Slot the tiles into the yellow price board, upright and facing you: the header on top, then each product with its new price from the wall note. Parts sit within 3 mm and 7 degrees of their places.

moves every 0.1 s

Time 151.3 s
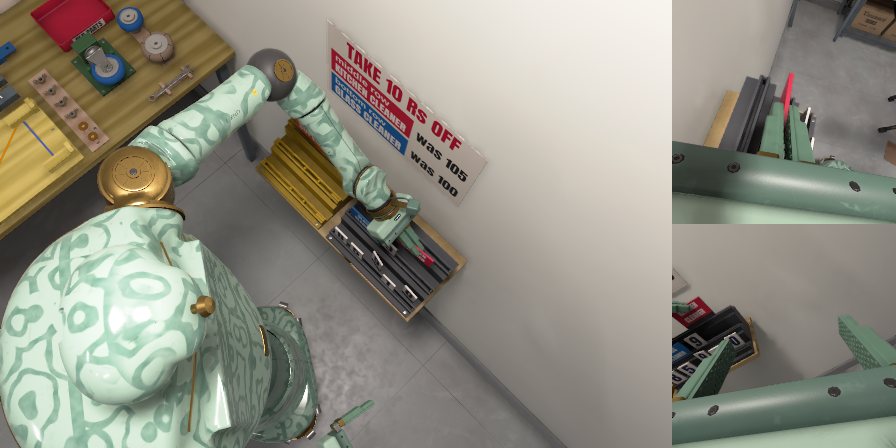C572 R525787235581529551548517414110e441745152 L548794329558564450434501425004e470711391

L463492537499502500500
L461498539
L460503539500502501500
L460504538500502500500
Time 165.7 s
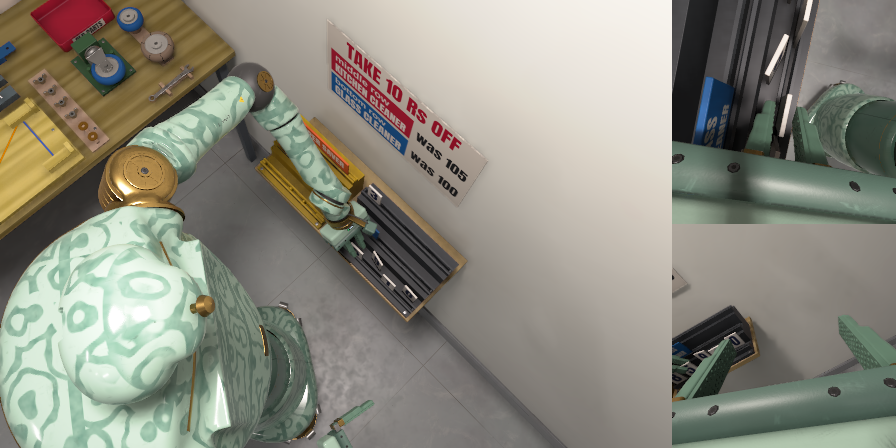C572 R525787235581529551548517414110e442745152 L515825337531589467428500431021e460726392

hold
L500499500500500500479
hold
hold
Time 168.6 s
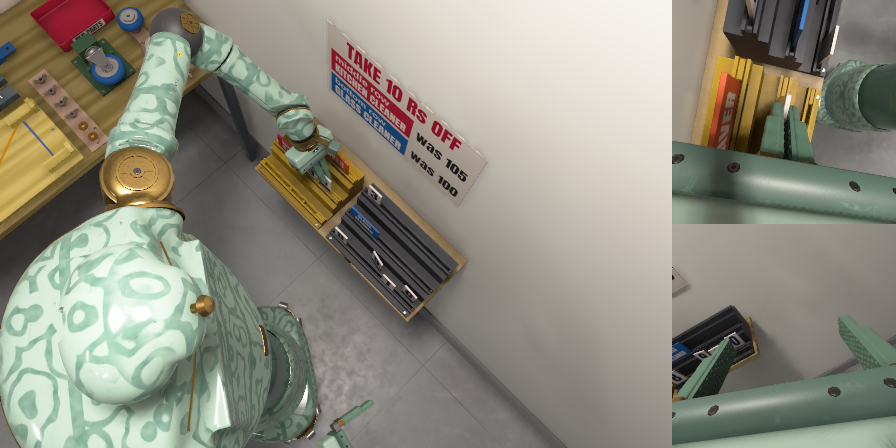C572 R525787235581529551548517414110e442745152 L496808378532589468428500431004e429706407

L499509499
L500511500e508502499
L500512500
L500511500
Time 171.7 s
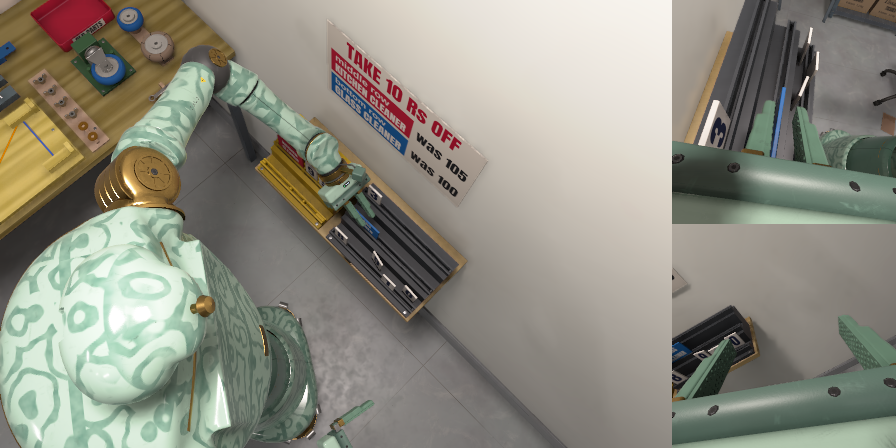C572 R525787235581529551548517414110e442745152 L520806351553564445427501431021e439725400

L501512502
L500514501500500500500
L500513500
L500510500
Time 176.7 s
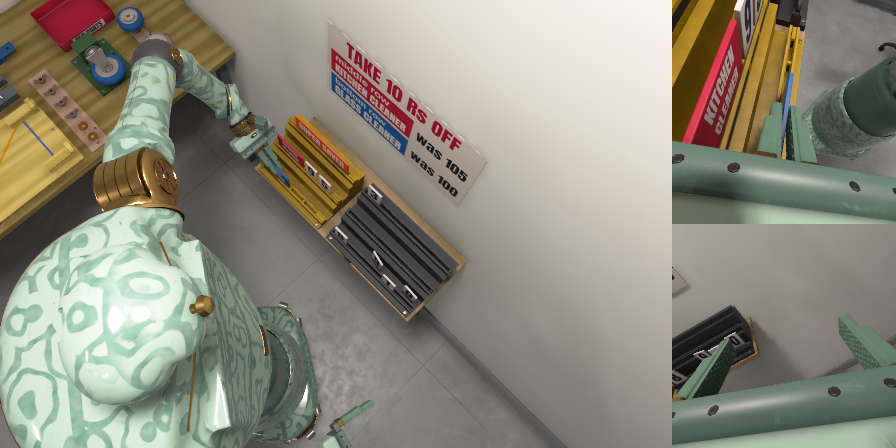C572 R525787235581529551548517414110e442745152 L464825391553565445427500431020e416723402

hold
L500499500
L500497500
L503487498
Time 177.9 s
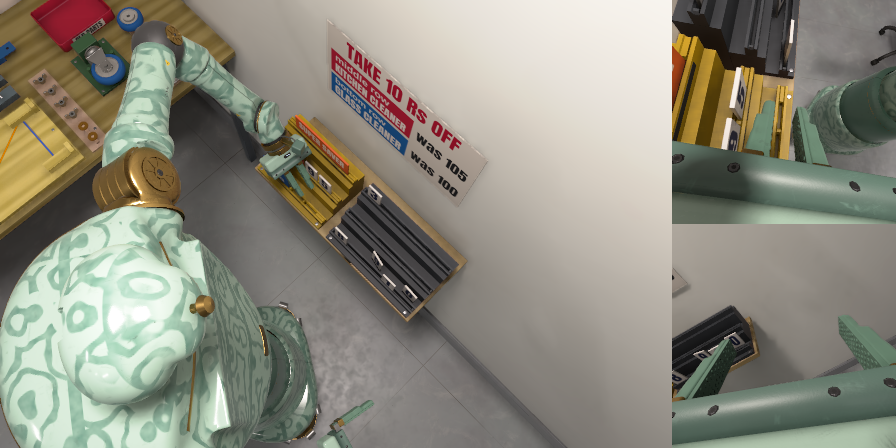C572 R525787235581529551548517414110e442745152 L486813371543574448422501438021e420714405

L536501465506504504500e541504498
L536501465506504504500e551498496
L537500465506504504500
L537501466506504505500
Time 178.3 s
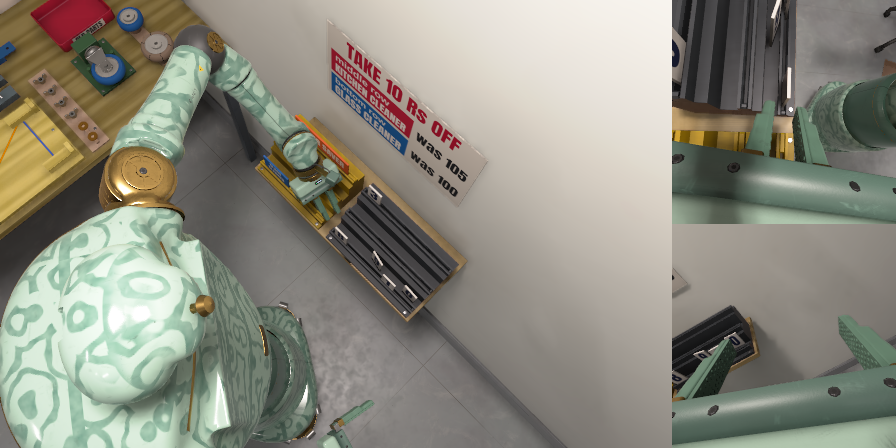C572 R525787235581529551548517414110e442745152 L502814355535580451418502443021e442714403

L537501467506505505500
L536501468506505504500e562490472
L535502467506504504500e551497470
L532504469505503504500e540504471
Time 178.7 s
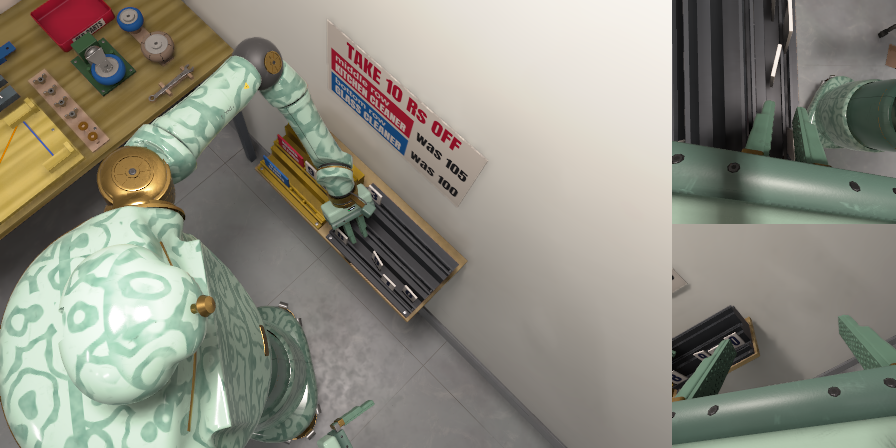C572 R525787235581529551548517414110e441745152 L517815341526586456413501450021e468711392

L529505473504503503500e528510475
L522506479e516513482
L514507486e506515489
L506504494e502509495
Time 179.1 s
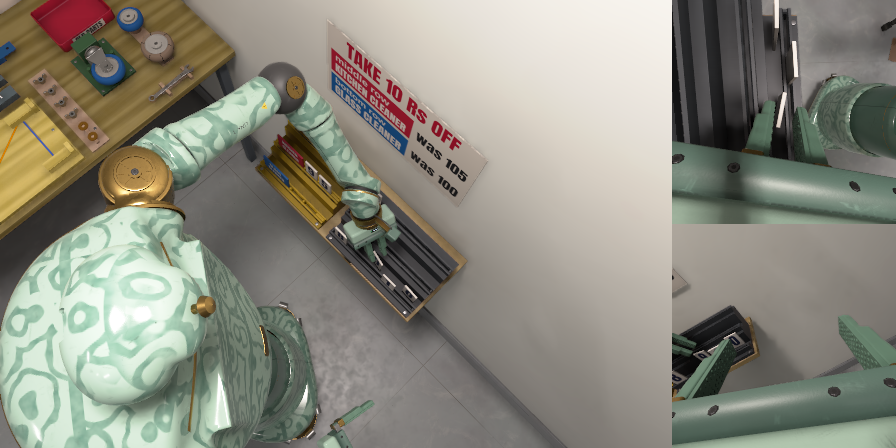C572 R525787235581529551548517414110e442745152 L527817331522588458412500452021e476716384

L502501499e500503499
L500500500e500501500
hold
hold
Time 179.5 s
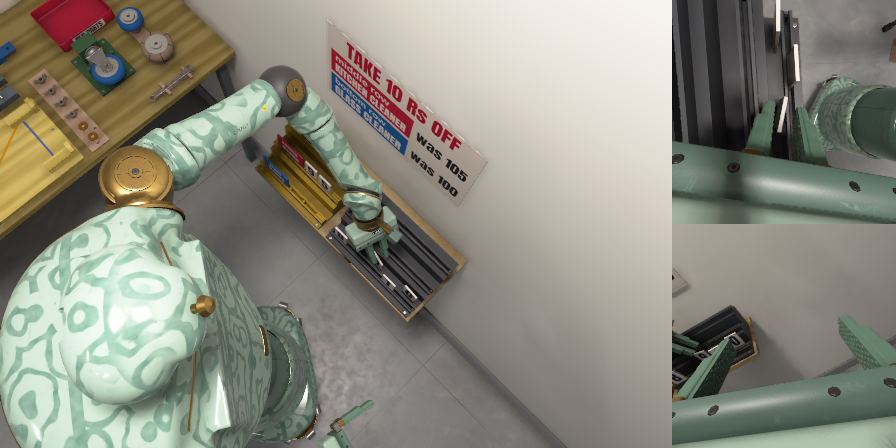C572 R525787235581529551548517414110e442745152 L528818331523588458412500452021e476717384

L499507500501499500496
L499514500
L499516500
L500513501
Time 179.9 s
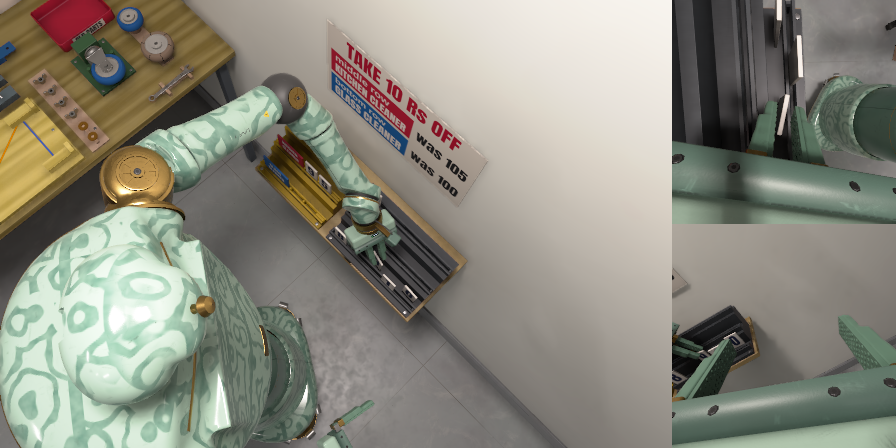C572 R525787235581529551548517414110e442745152 L528823331523588459413500451017e476720382

L500507500
hold
L500500500
L500500500500500500483
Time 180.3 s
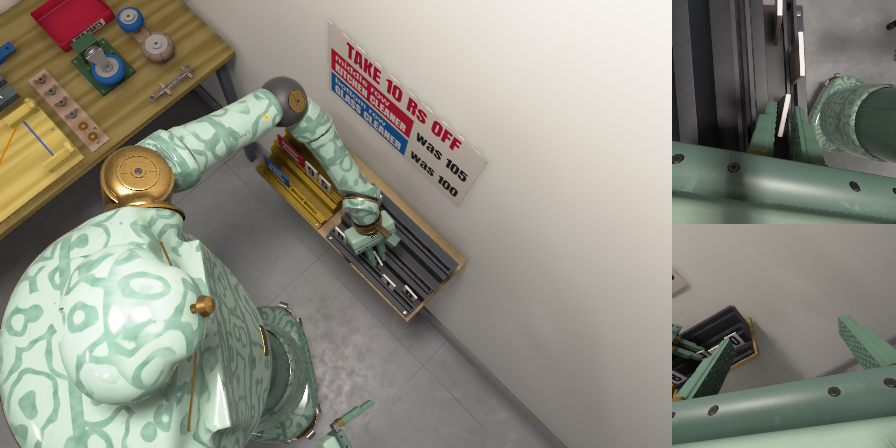C572 R525787235581529551548517414110e442745152 L528825331523588459413500452011e476722381

hold
hold
hold
L500498500
L500491500
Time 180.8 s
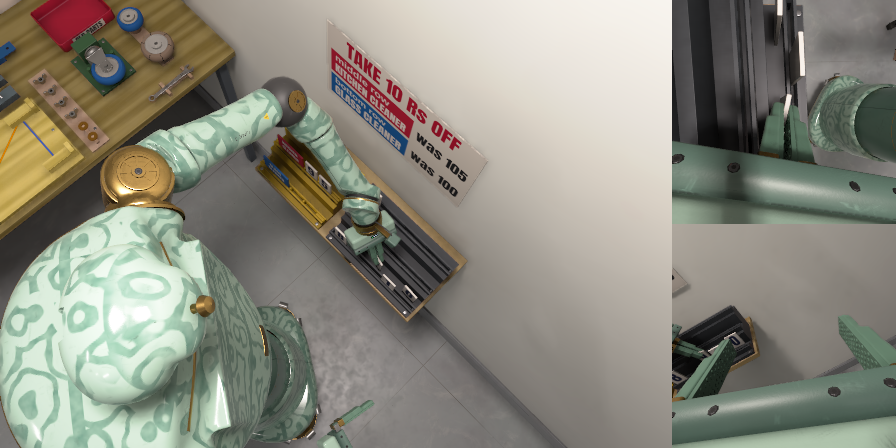C572 R525787235581529551548517414110e442745152 L528824331523588459413500452004e476722381

L499482501
L497474502e496481512
L494468504e486483519
L487468511500498500500e478484524
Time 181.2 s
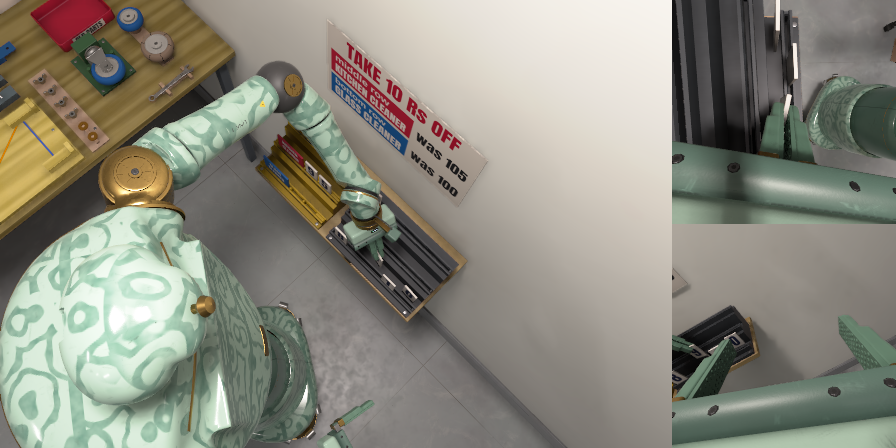C572 R525787235581529551548517414110e442745152 L526814332523588459413500451004e474715386

L479472519500497500500e473483526
L471479526500496500500e463489528
L466486531500495500500e455492528
L463492533500494500500e453495524
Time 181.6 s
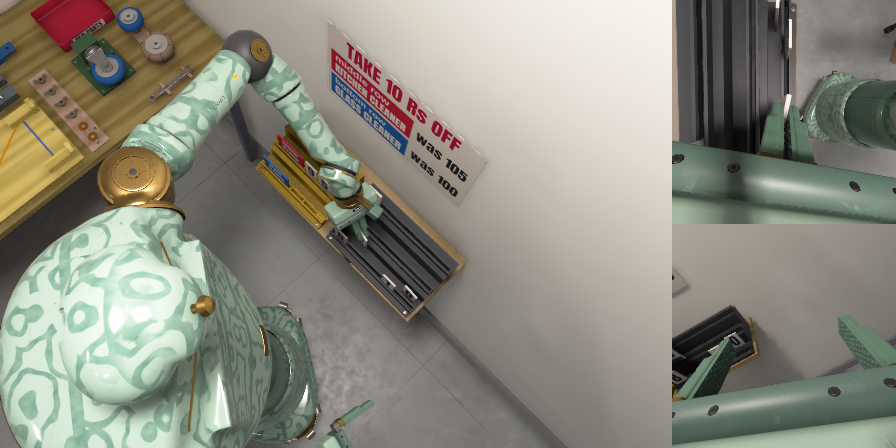C572 R525787235581529551548517414110e442745152 L515804342526588461416501446004e458709398

L461497534499494501500e451497520
L461499535499494501500e451497516
L462499535500494500500
L462500534500494500500
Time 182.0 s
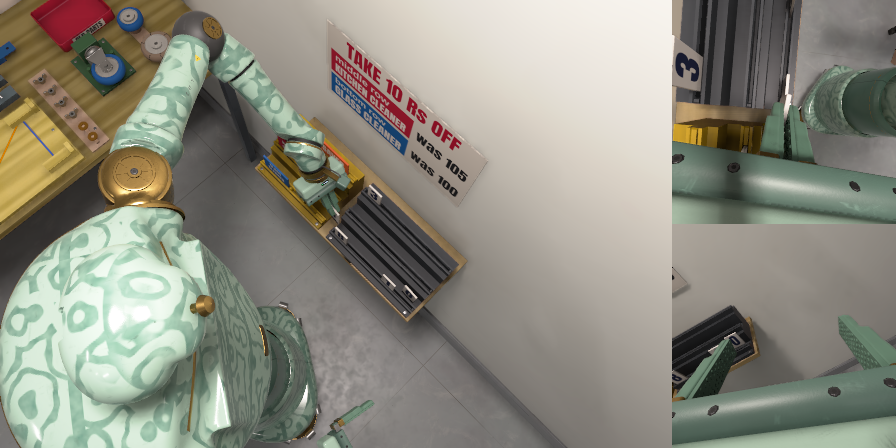C572 R525787235581529551548517414110e442745152 L499803357530588463421501439004e437707406

L463502534500494500500
L464507533500495501500
L466512531500495501500
L473518525500496500500
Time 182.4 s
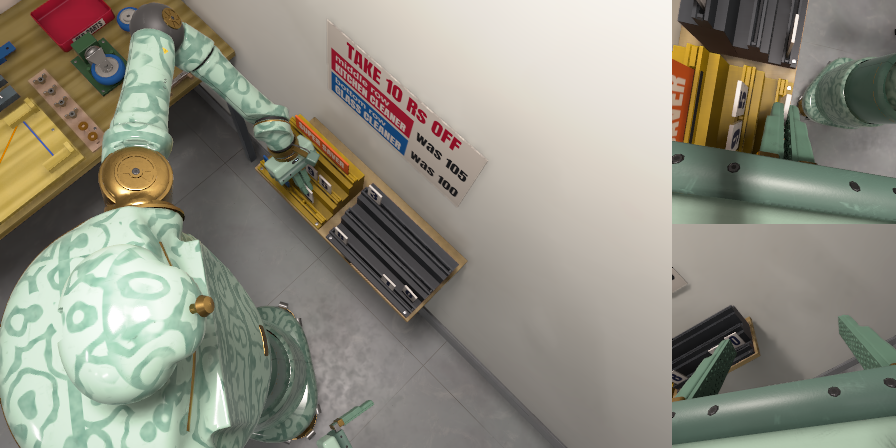C572 R525787235581529551548517414110e442745152 L483806372532588466426500432004e420704407

L480524519
L488526511
L494524506
L498515503
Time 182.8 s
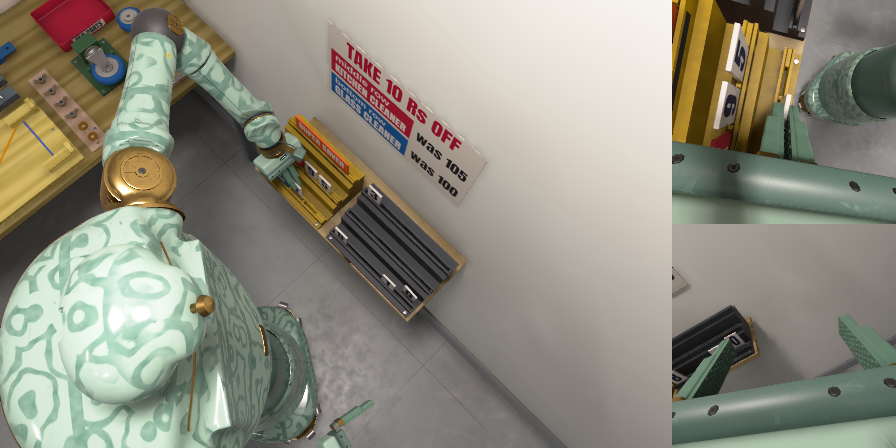C572 R525787235581529551548517414110e442745152 L477817377533588466428501431004e422707407

L499505501
hold
L500499500500499500500
hold
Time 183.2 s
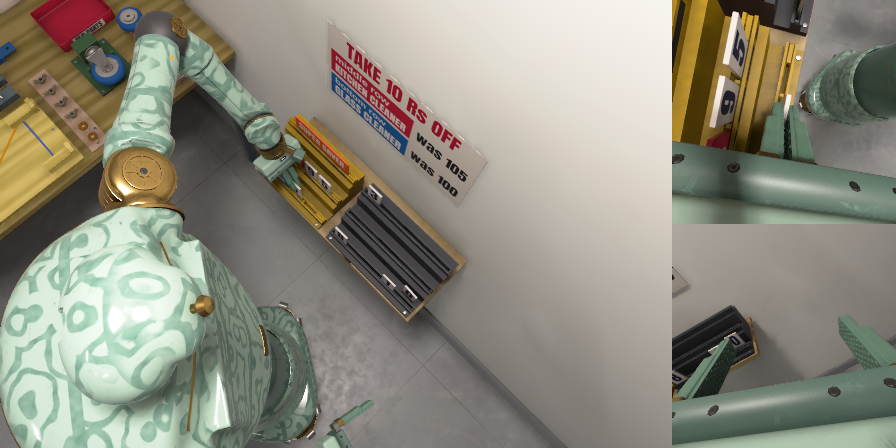C572 R525787235581529551548517414110e442745152 L477818378533588467428501431004e422708407

hold
L500502500
L501506500500500501500
L501510499
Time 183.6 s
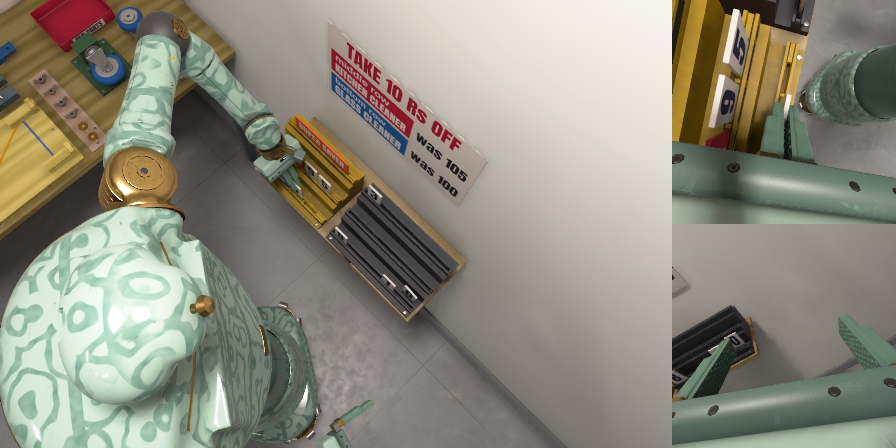C572 R525787235581529551548517414110e442745152 L477819378533588467428500430004e423709406

L501512499
L500512500
L500510500
L500506500
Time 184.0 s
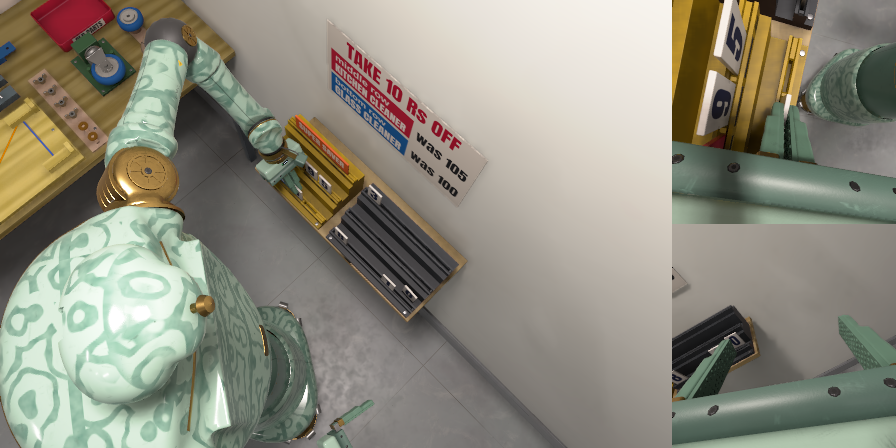C572 R525787235581529551548517414110e442745152 L477824378532589467428500430004e425713406

hold
hold
L500501500500500500517
hold
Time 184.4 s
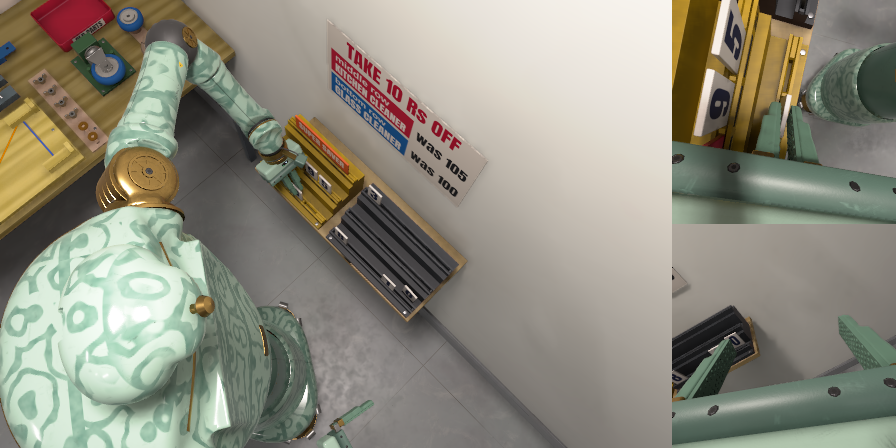C572 R525787235581529551548517414110e442745152 L477825378533589467428500430021e425713406

hold
hold
L500497499
L503488497
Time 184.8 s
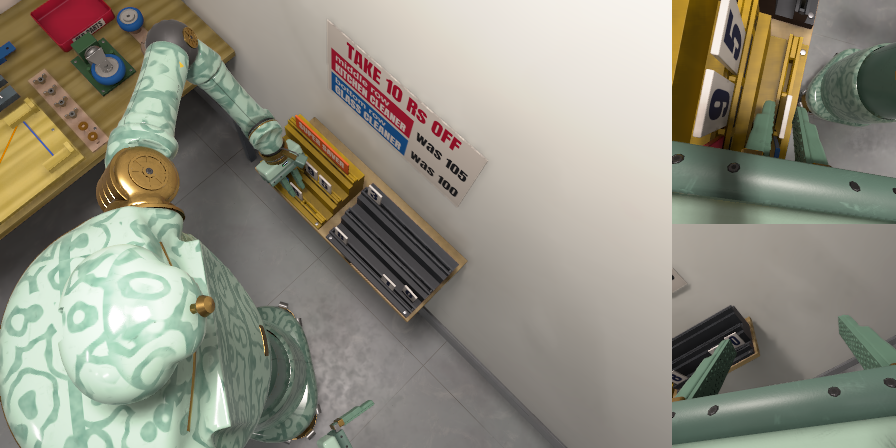C572 R525787235581529551548517414110e442745152 L477825378532589467428500430021e426713406

L508478493
L518476483500501500500e503489502
L528481473e510498500
L535488466
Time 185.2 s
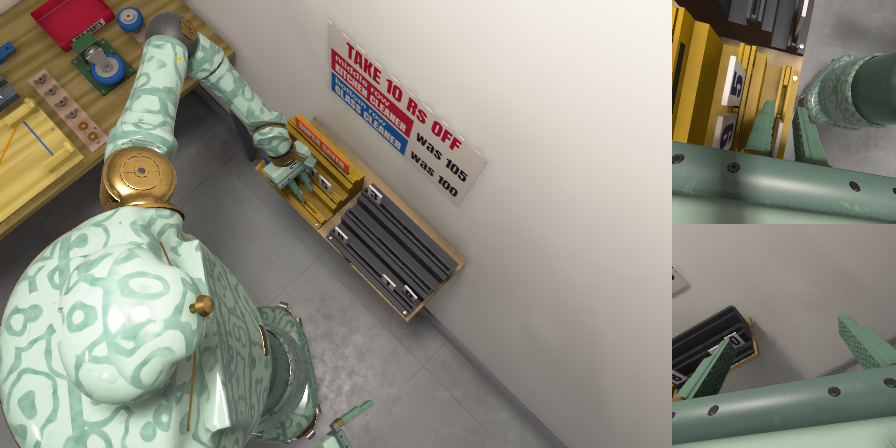C572 R525787235581529551548517414110e442745152 L485816370532588466427500431021e428709406

L539493463500501500500
L539497462
L539499462501501500500
L539500462
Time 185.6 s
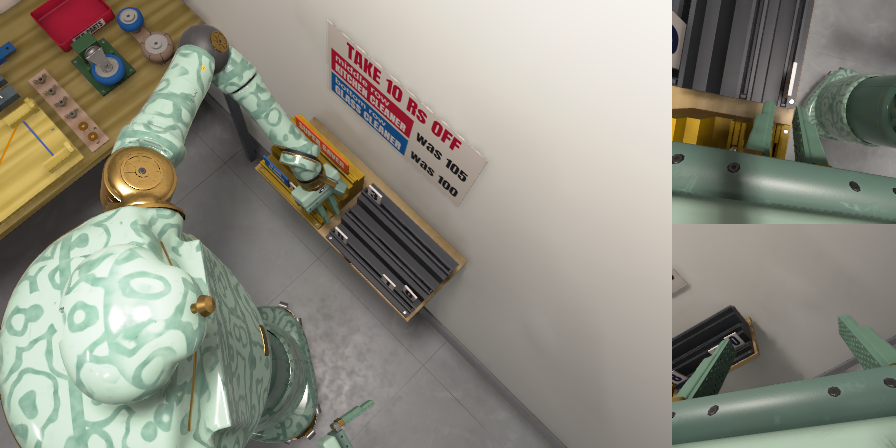C572 R525787235581529551548517414110e442745152 L501814354531589466426500432021e442715403

L540500462500501500500
L539500461500501500500
L539500462500501500500e540511477
L538501462500501500500e541509473
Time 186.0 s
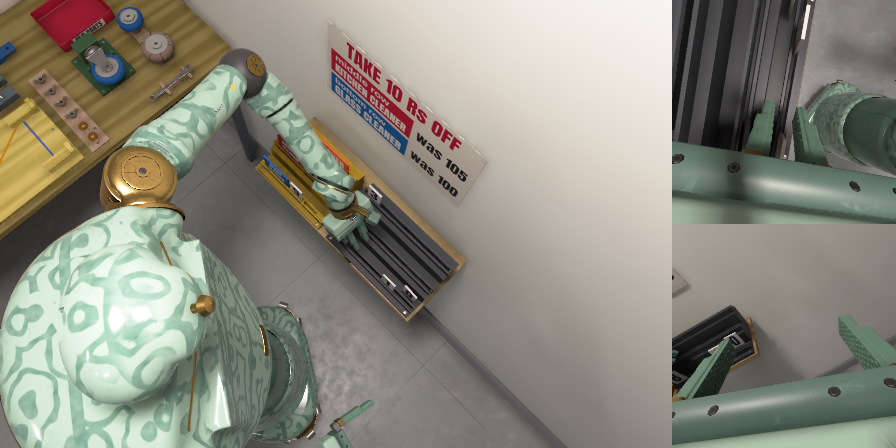C572 R525787235581529551548517414110e442745152 L519814337530589465425500434021e459721394

L539500462
L539500462501501499500
L538501462
L536502465500501500500
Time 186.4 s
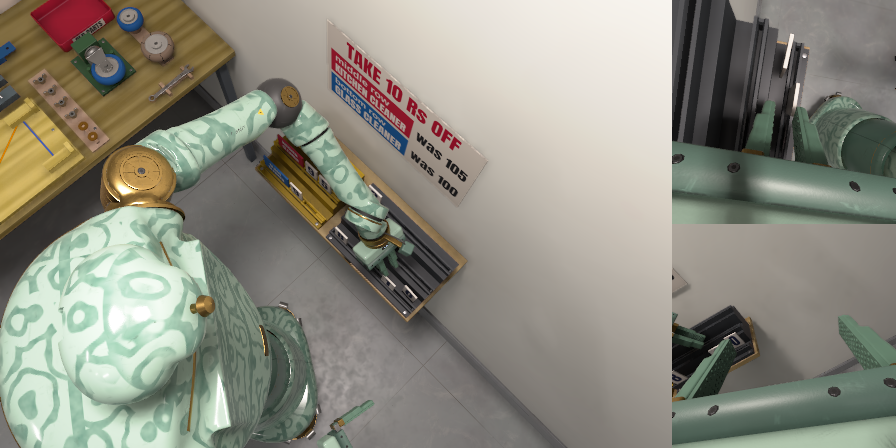C572 R525787235581529551548517414110e441745152 L535815321530589466424500435021e475725380

L532503469500501500500
L524505477
L515507485
L507505493
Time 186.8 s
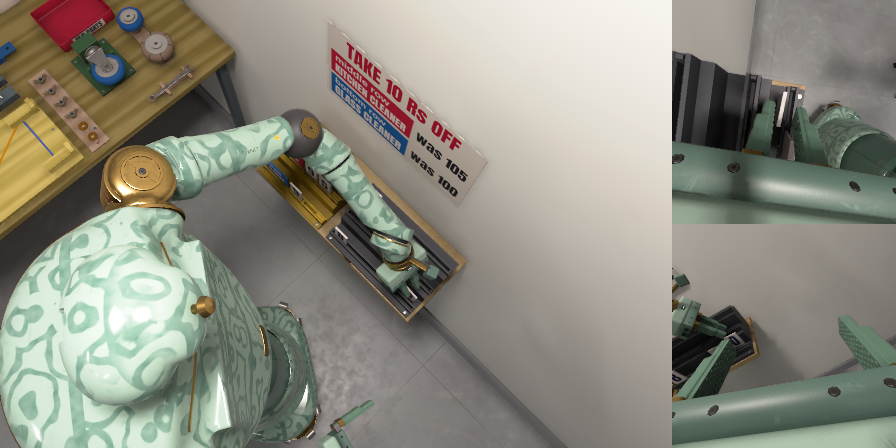C572 R525787235581529551548517414110e442745152 L546817311529589465424500435021e483729368

hold
hold
hold
hold
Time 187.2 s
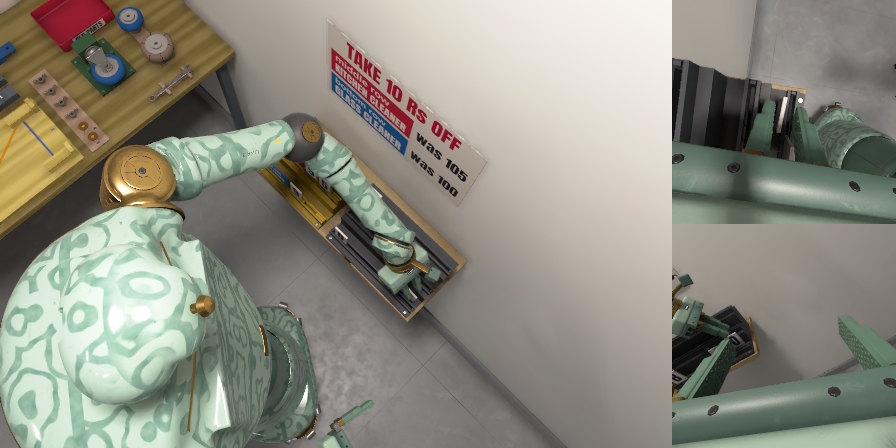C572 R525787235581529551548517414110e441745152 L547818310530589465424500435021e483729367

L499507501
L499514502500500499500
L499516501
L500513500
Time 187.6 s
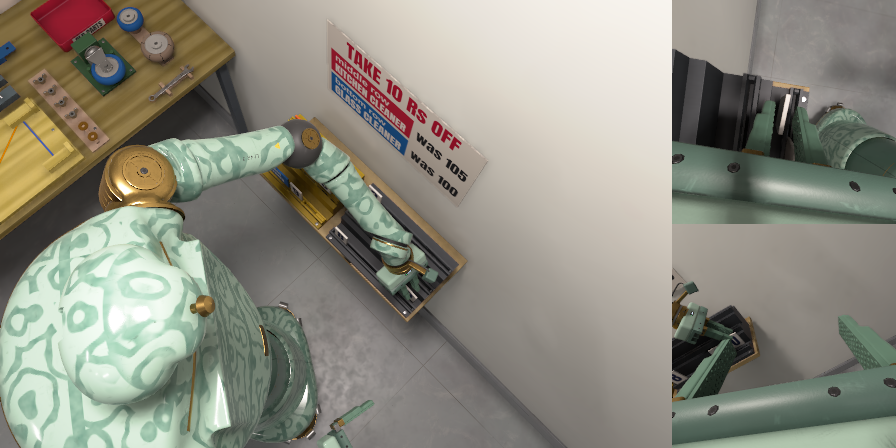C572 R525787235581529551548517414110e441745152 L547823310530589465424501435021e483732365

L500507500
L500502501
hold
L500500500500500500479
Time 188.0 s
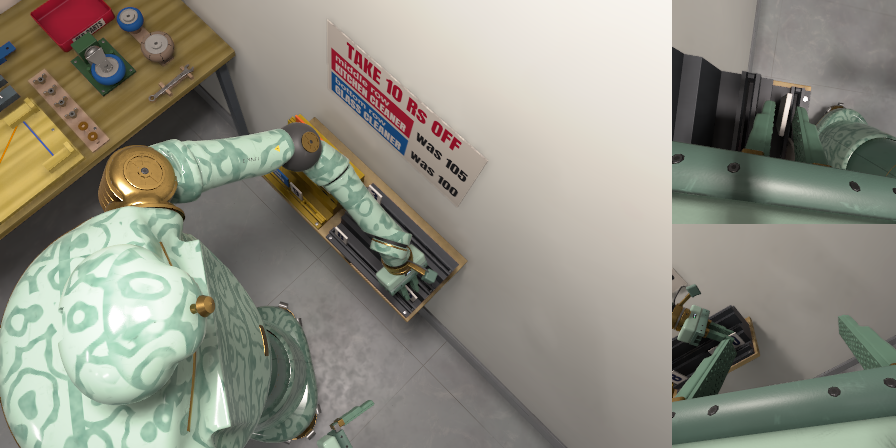C572 R525787235581529551548517414110e442745152 L547825310530589465424501435021e482734364

L500499500
hold
hold
L500495500
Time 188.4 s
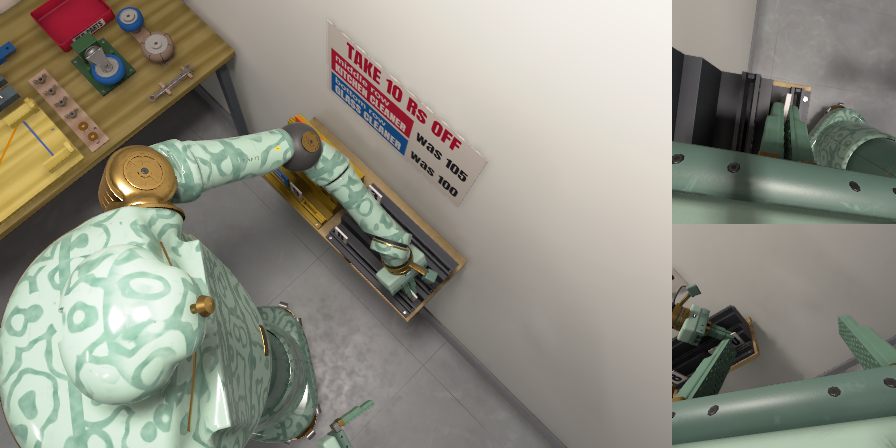C572 R525787235581529551548517414110e441745152 L547824310530589465424501435004e482734364

L500487500
L499477501
L497468503
L492464507
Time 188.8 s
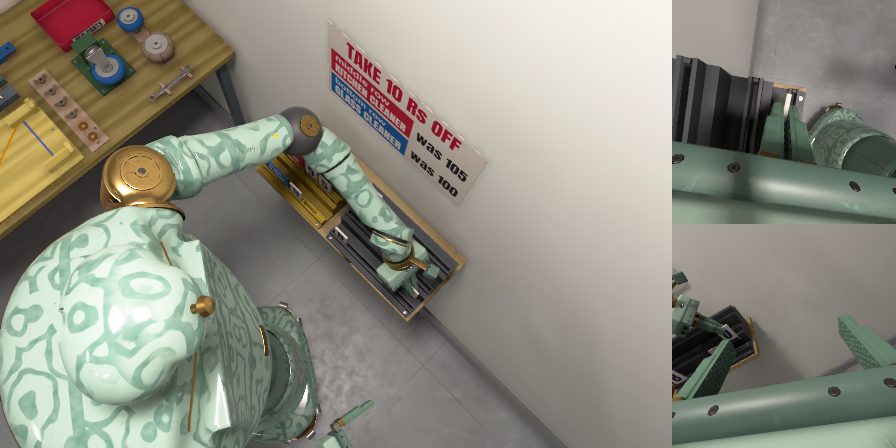C572 R525787235581529551548517414110e441745152 L546813311531589465424501435004e483728369

L485467514
L476474522e484478533
L467482530499499501500e476481536
L462490536
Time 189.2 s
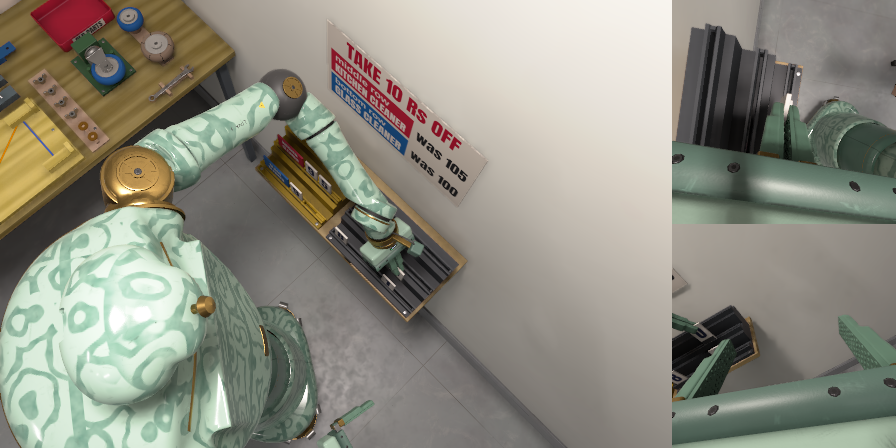C572 R525787235581529551548517414110e442746152 L535803322531588465425501434004e476719383

L460496538500499501500
L460499538
L460501538500499500500
L460502538500499500500
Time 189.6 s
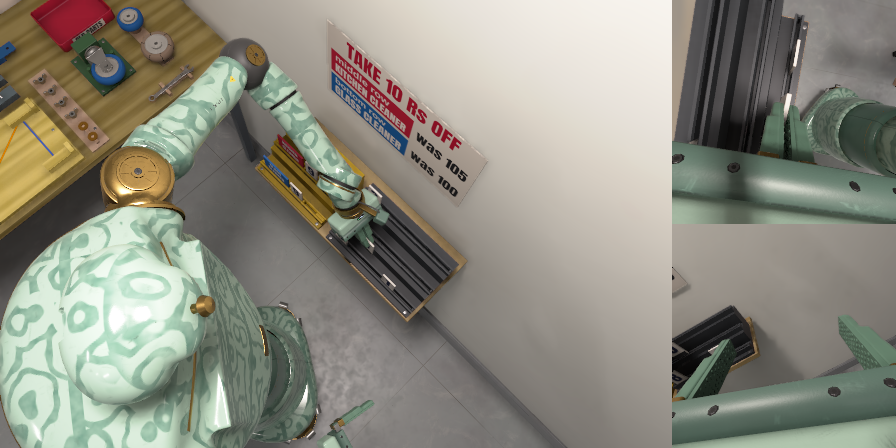C572 R525787235581529551548517414110e442745152 L518803338532589466426501433004e459715397

L459502538500499501500
L460501538500499501500e459487517
L461501537e459486514
L462504537500499500500e460487511
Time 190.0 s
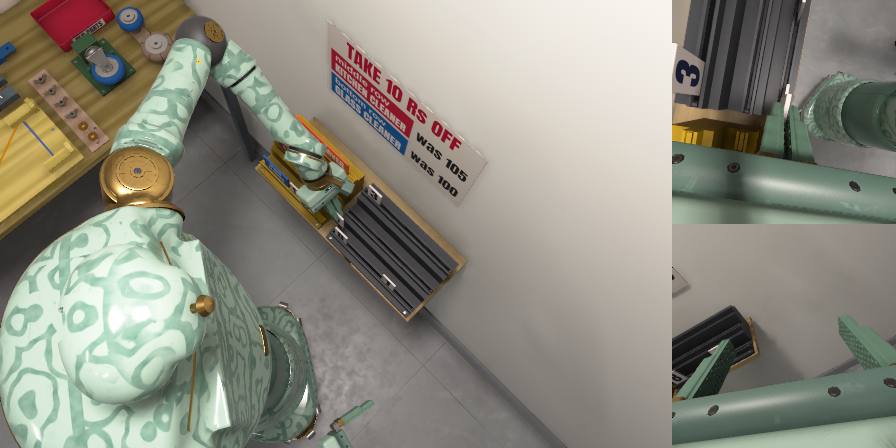C572 R525787235581529551548517414110e441745152 L503803353532589466426501432004e440710405

L462510536
L467516531500499501500
L474523526500499501500
L482527518
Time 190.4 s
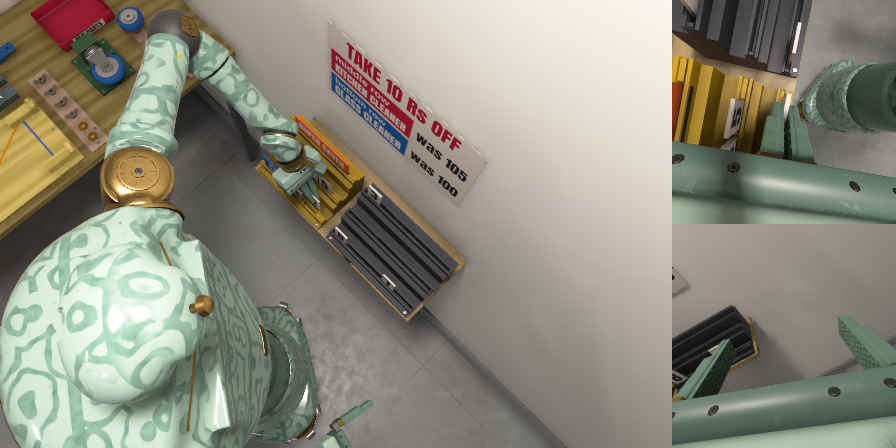C572 R525787235581529551548517414110e442745152 L488811367532589467428500431004e428708407

L490527510
L496521504
hold
L500502500
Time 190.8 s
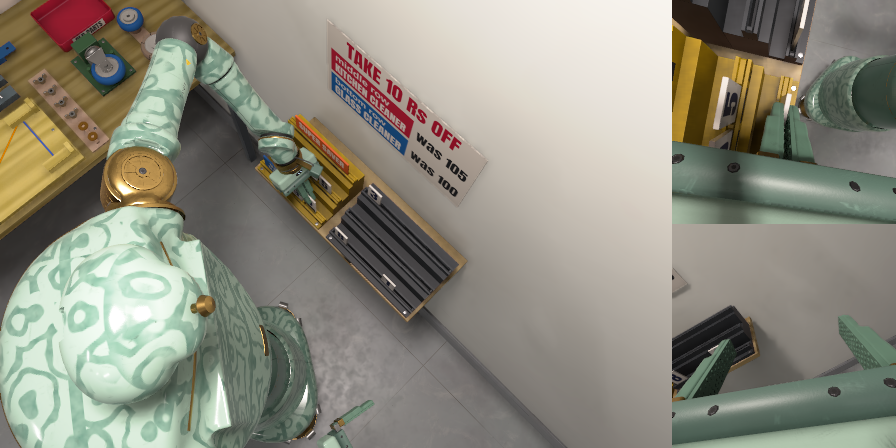C572 R525787235581529551548517414110e442745152 L486819369532589467427500431004e431711406

hold
hold
L500501500
L499504499
L499508499
